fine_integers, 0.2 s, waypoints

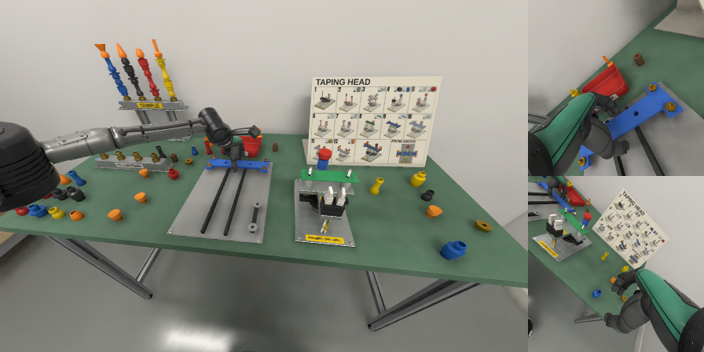R 318 -378 215, -1 0 -100, 98 18 -1, 42, tips 15 18 124, 23 75 125, 7 75 125, -10 40 66, -21 39 59. L 667 176 23, -1 0 -100, -100 1 1, 55, tips 15 -12 125, 23 -82 126, 7 -82 126, -10 -41 66, -22 -39 59. Base. Head 7 31. Camera 166 11 405, 75 10 -65, 12 -99 -2
31767,-37841,21542,-20097,-24057,150,4205,1459,1828,12416,2337,7519,12541,670,7548,12493,-951,3983,6605,-2111,3863,5948,66685,17553,2268,22124,-22238,-102,5543,1466,-1173,12456,2334,-8231,12576,673,-8203,12578,-978,-4070,6580,-2171,-3926,5940,0,0,0,1212,5395

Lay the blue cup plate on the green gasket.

31774,-37840,21531,-20095,-24055,152,4219,1476,1888,12417,2334,7522,12539,667,7501,12487,-956,3987,6604,-2089,3856,5952,66690,17647,2030,22148,-22216,-91,4374,1466,-1873,12456,2334,-7831,12576,673,-7603,12578,-979,-4075,6558,-2112,-3933,5860,-6,-19,-3,1211,5395
